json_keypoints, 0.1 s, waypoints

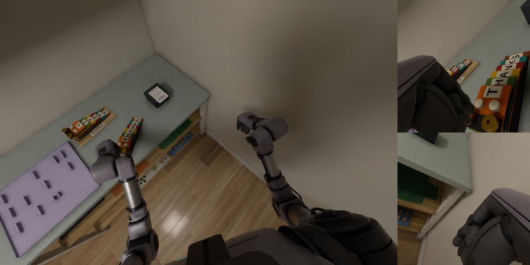R 410 -301 147, 0 0 -100, 99 15 0, 0, tips 21 44 80, 20 48 125, 5 43 75, -11 40 66, -27 37 60. L 497 334 119, 21 12 -97, -93 -29 -23, 0, tips 21 -44 80, 20 -48 125, 5 -43 74, -11 -40 66, -27 -37 59. Base. Head -17 69. Camera 213 -17 784, 34 -11 -93, -29 -96 0
{"right": {"points": [410.3, -300.7, 267.0, 400.1, -302.2, 147.0, 419.9, -299.2, 147.0], "thumb": [21.0, 44.2, 80.4], "index": [20.4, 47.5, 124.7], "middle": [5.0, 43.2, 74.5], "ring": [-11.3, 39.9, 66.2], "little": [-27.0, 37.4, 59.5]}, "left": {"points": [472.7, 320.6, 235.6, 488.1, 331.6, 116.7, 506.7, 337.3, 121.3], "thumb": [21.2, -43.7, 80.5], "index": [20.5, -48.1, 124.8], "middle": [5.0, -43.3, 74.2], "ring": [-11.3, -39.8, 66.0], "little": [-27.0, -37.2, 59.4]}, "base": [0.0, 0.0, 0.000], "head": [-0.299, 1.201]}

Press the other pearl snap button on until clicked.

{"right": {"points": [410.3, -299.5, 267.2, 400.2, -301.0, 147.3, 419.9, -298.1, 147.2], "thumb": [20.5, 44.2, 80.7], "index": [19.9, 46.6, 124.3], "middle": [5.0, 43.8, 75.7], "ring": [-11.1, 39.9, 66.1], "little": [-26.9, 37.4, 59.5]}, "left": {"points": [444.6, 311.5, 251.7, 448.0, 318.2, 131.5, 467.8, 320.0, 133.8], "thumb": [21.9, -44.0, 81.6], "index": [20.5, -46.6, 123.9], "middle": [5.0, -43.1, 74.2], "ring": [-11.3, -39.8, 65.9], "little": [-26.9, -36.8, 59.9]}, "base": [0.1, 0.2, -0.001], "head": [-0.296, 1.201]}
